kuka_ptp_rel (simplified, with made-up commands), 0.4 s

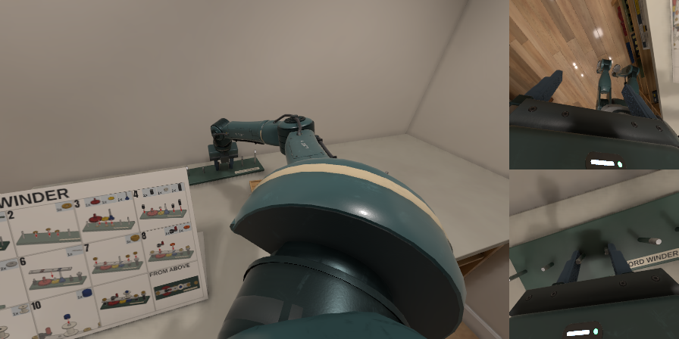R joints 73 73 -86 59 -101 63 40, 476 -665 30, 20 -25 -95, -77 -64 0, 50. L joints -3 124 33 118 -46 96 -138, 308 293 339, 0 0 -100, 0 -100 0, 110. Torso joints 347. Base. Head -66 34. Camera 68 -83 493, 34 -75 -56, -91 -41 0

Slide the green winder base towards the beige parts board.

R: PTP_REL {A1 -0.06, A2 0.08, A3 -0.01, A4 0.11, A5 0.02, A6 -0.04, A7 0.03}
R: GRIP(37.5)
L: PTP_REL {A1 -0.06, A2 0.09, A3 0.04, A4 -0.01, A5 0.04, A6 -0.05, A7 0.02}
